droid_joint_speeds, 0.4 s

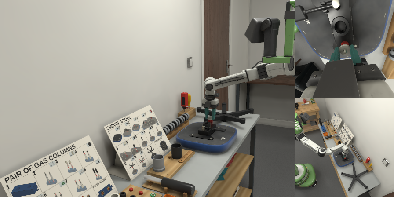R joints 64 78 -104 77 81 -74 -72, 851 -316 140, 0 0 -100, 100 -2 0, 35. Torso joints 508. Base. Camera 291 1295 729, 52 -81 -25, -85 -53 -6

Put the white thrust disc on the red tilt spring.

[0.00, -0.01, 0.00, -0.01, 0.00, 0.00, -0.01, 0.49, 0.000, 0.000, 0.000, 0.000]
